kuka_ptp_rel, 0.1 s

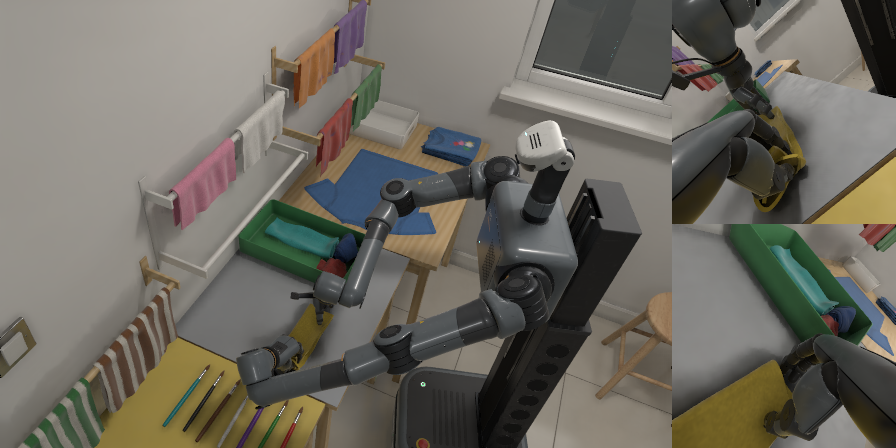R joints 69 15 -82 77 63 -104 162, 543 19 22, -1 14 -99, 9 -99 -14, 50, tips 17 13 123, 27 80 124, 6 80 125, -16 80 121. L joints 64 33 -100 19 -21 91 49, 597 204 20, -8 -20 -98, 38 90 -21, 1, tips 18 -43 120, 25 -61 124, 6 -61 124, -13 -57 121. Torso joints 617. Base. Camera 465 1039 1346, 4 -73 -68, -99 -12 7

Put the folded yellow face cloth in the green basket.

R: PTP_REL {A1 0.05, A2 -0.36, A3 -0.01, A4 -0.41, A5 0.00, A6 0.03, A7 -0.04}
R: GRIP(47.9)
R: SET_thumb({thumb_x -0.1, thumb_y 2.9, thumb_z 0.3})
R: SET_index({index_x 0.1, index_y -2.2, index_z 0.0})
R: SET_middle({middle_x 0.0, middle_y -0.3, middle_z -1.0})
R: SET_ring({ring_x -0.1, ring_y -5.2, ring_z 0.0})
L: GRIP(0.0)
